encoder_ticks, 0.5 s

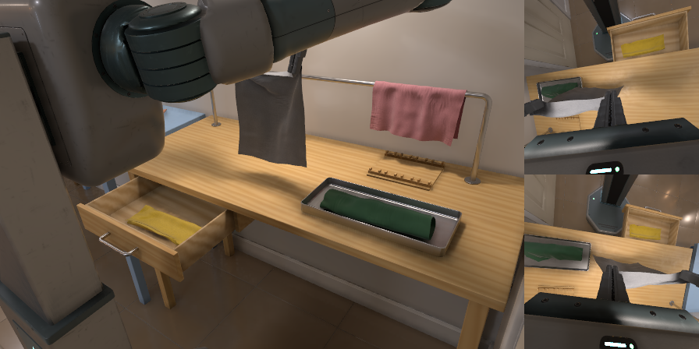R joints 99 33 -88 97 113 -91 67, 570 -106 1173, -20 18 -96, 3 98 18, 2. L joints 117 30 -115 98 -52 74 -124, 566 110 1171, -20 -18 -96, -2 98 -18, 2. Torso joints 807. Base. Camera -278 -656 1419, 68 55 -48, 59 -80 -8
3178,2418,1049,3151,3336,1010,2807,2,3381,2389,737,3158,1459,2893,639,2,807,0,0,2048

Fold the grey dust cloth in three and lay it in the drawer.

3178,2418,1049,3151,3336,1010,2808,3,3382,2389,737,3159,1458,2893,641,3,807,0,0,2048
